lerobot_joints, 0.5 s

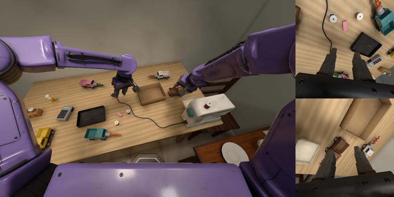R joints 158 -8 -1 120 63 -25 -10, 523 -189 1002, 42 20 -89, 42 82 38, 44. L joints 134 19 44 101 -31 -95 124, 475 162 1009, -4 35 -94, -61 73 30, 38. Torso joints 757. Base. Head 0 55. Camera 122 1 1463, 57 0 -82, 0 -100 0
{"right_j1.pos": 158.2, "right_j2.pos": -7.9, "right_j3.pos": -1.0, "right_j4.pos": 119.7, "right_j5.pos": 62.9, "right_j6.pos": -24.5, "right_j7.pos": -10.2, "right_grip.pos": 46, "left_j1.pos": 133.5, "left_j2.pos": 18.7, "left_j3.pos": 43.9, "left_j4.pos": 101.3, "left_j5.pos": -31.1, "left_j6.pos": -94.6, "left_j7.pos": 124.2, "left_grip.pos": 40, "t1.pos": 757.5, "forward.pos": 0.0, "left.pos": 0.0, "turn_left.pos": 0.0, "pan.pos": 0.1, "tilt.pos": 55.0}

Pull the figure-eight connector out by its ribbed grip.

{"right_j1.pos": 152.4, "right_j2.pos": -1.0, "right_j3.pos": 23.7, "right_j4.pos": 134.6, "right_j5.pos": 59.6, "right_j6.pos": 34.3, "right_j7.pos": -16.5, "right_grip.pos": 46, "left_j1.pos": 125.7, "left_j2.pos": 21.8, "left_j3.pos": 40.2, "left_j4.pos": 112.2, "left_j5.pos": -49.7, "left_j6.pos": -66.9, "left_j7.pos": 141.1, "left_grip.pos": 39, "t1.pos": 757.9, "forward.pos": 0.0, "left.pos": 0.0, "turn_left.pos": 0.0, "pan.pos": 0.1, "tilt.pos": 54.9}
